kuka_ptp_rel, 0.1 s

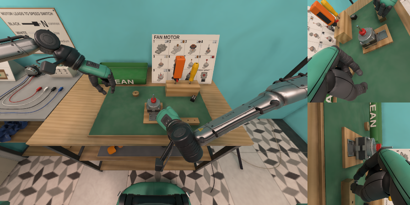R joints 113 33 -126 142 22 -83 68, 397 -71 55, 47 -40 -79, 71 70 6, 0, tips 15 35 124, 17 56 126, 6 44 73, -10 40 64, -22 39 59. L joints 116 66 -106 104 122 -60 -45, 486 200 154, 0 0 -100, -26 97 0, 7, tips 15 -31 125, 16 -62 126, 7 -44 74, -10 -40 66, -22 -39 60. Torso joints 223. Base. Head 0 39. Camera 150 0 451, 67 0 -74, 0 -100 0

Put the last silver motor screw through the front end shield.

R: PTP_REL {A1 0.37, A2 0.22, A3 0.66, A4 0.30, A5 0.87, A6 -0.28, A7 -0.25}
L: GRIP(6.9)
